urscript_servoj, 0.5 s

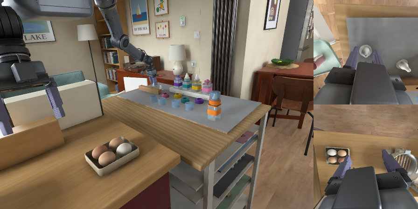R joints -12 -8 20 130 -12 -97 -10, 385 -342 279, 33 -9 -94, -2 -100 9, 94. L joints -20 26 91 41 -38 -50 10, -56 767 32, 8 18 -98, 91 -41 0, 45. Torso joints 714. Base. Camera 805 -491 436, -52 77 -37, 84 53 -7
servoj([-0.2008, -0.1452, 0.3511, 2.2742, -0.2145, -1.6903, -0.1755]) # right
rq_move(0) # right
servoj([-0.3441, 0.4588, 1.5932, 0.7112, -0.6652, -0.8669, 0.1671]) # left
rq_move(133) # left
set_torso([0.714])
set_base([0.000, 0.000, 0.0000])

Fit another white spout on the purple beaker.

servoj([-0.3422, 0.4662, 1.5841, 0.6869, -0.6493, -0.8493, 0.1543]) # left
rq_move(200) # left
